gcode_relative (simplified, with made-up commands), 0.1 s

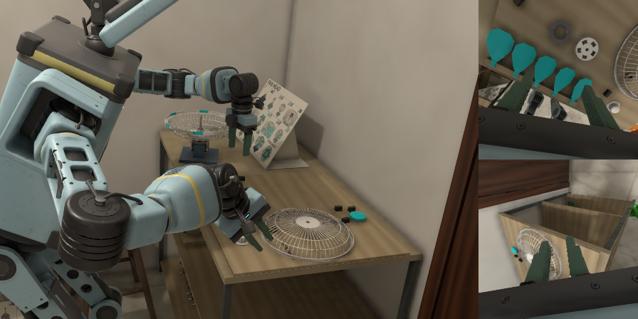R 476 -291 173, 56 22 -80, -72 -33 -60, 23. L 489 242 193, 0 0 -100, 45 -89 0, 72. Base. Camera 262 -1235 754, 14 92 -37, 99 -13 7

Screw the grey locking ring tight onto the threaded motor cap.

T2 G91 G1 X12.4 Y8.1 Z-20.2 A0.1 B0.1 C5.9 S72.0
